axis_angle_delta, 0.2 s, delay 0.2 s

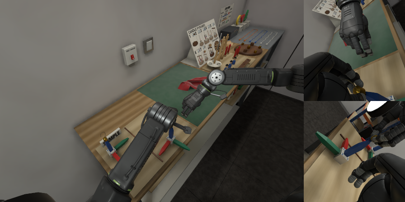R 524 -24 945, 21 16 -97, -26 96 10, 32, tips 12 17 105, 20 62 106, 6 62 105, -8 34 56, -18 33 50. L 471 101 990, 10 -2 -99, -72 68 -9, 7, tips 13 -29 104, 20 -49 105, 5 -49 105, -8 -36 47, -18 -35 43. Camera 151 293 1460, 70 -25 -67, -40 -91 -7

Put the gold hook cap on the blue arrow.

right position: 0.0 0.0 0.0; gripper: 3.3; thumb: 0.0 0.0 0.0; index: 0.0 0.0 0.0; middle: 0.0 0.0 0.0; ring: 0.0 0.0 -0.1; little: -0.1 0.0 0.0
left position: 0.0 0.0 -0.6; rotation: 0.11 -0.99 0.07 0.1; gripper: 0.0; thumb: -0.1 -1.4 -0.5; index: -0.1 0.6 -0.2; middle: -0.1 0.7 -0.4; ring: 0.0 0.1 0.1; little: 0.0 0.0 0.0
